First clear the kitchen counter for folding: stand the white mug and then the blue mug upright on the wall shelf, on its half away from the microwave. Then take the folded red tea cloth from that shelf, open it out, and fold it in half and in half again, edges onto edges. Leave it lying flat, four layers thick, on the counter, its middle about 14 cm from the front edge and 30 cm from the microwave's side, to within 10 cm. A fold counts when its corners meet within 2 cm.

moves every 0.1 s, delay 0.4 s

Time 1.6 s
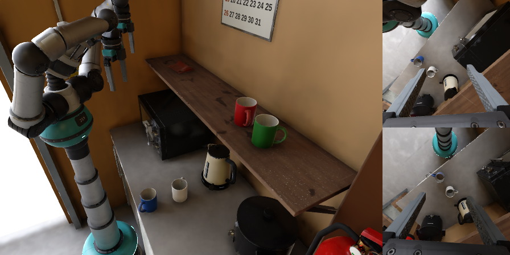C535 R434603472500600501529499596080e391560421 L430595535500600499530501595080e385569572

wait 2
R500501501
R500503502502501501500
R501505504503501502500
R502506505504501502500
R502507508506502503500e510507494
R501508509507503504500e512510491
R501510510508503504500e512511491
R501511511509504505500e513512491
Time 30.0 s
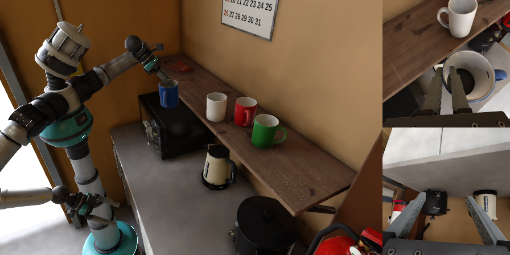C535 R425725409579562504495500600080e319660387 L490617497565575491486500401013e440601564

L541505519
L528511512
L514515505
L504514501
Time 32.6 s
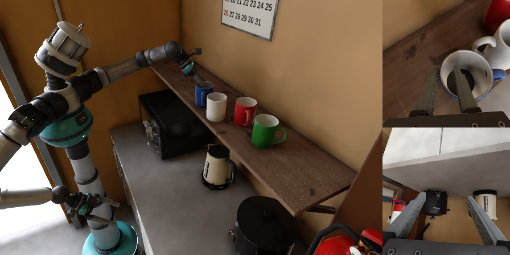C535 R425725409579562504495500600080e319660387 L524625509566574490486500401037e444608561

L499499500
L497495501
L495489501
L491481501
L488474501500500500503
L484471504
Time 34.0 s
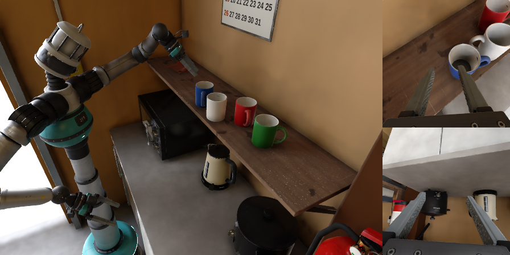C535 R425725409579562504495500600080e319660387 L509608516567574491486500401046e439603566

hold
hold
L501500500
hold
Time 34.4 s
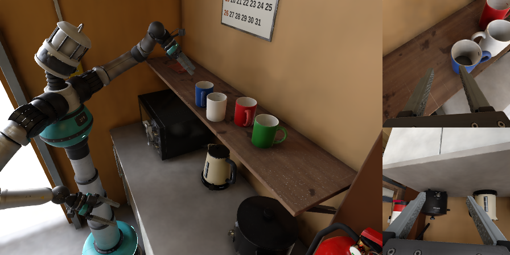C535 R425725409579562504495500600080e319660387 L507607518566574491486500401049e437603569

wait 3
L501503503499499500500
L502508508498497501500
L503513514498494502500
L504518520497491502500
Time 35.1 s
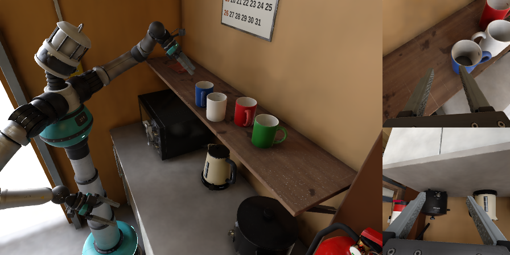C535 R425725409579562504495500600080e319660387 L507607518566574491486500401049e437603568

L505523526496489503500e495516510
L505527532495487503500e494521512
L503530539495484503500e490522515
L500532545495482502500e485518517
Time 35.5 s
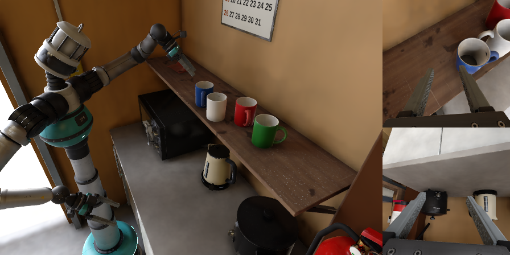C535 R425725409579562504495500600080e319660387 L508613523565575494495496400049e435606571

L497534550496480502500e482519518
L493533555498478502500e481517517
L489531560500477502500e477513518
L484528563501476501500e473509519
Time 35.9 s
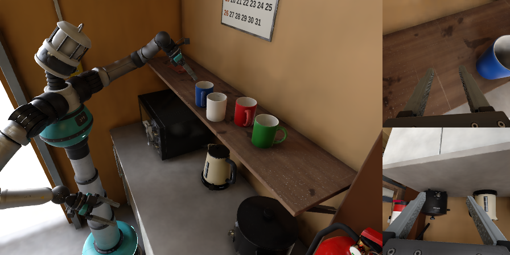C535 R425725409579562504495500600080e319660387 L510623537563578501514490402049e433613576

L479522565503476499500e471505518
L476515564505476498500
L472514569508475499500
Re500500501 L470512574509476499500e469491512
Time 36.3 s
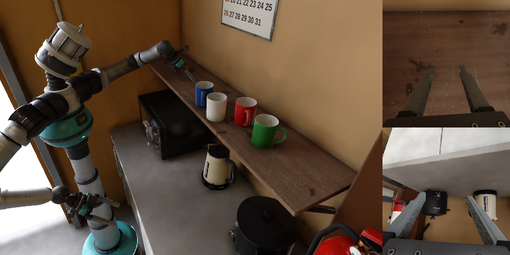C535 R425725409579562504495500600080e319660386 L507638562557580519546488412049e424620583

L468509573510477499500e468485510
L466505573512477499500e470480508
L471500561512481499500e477479504
L476492543512484498500e485480501
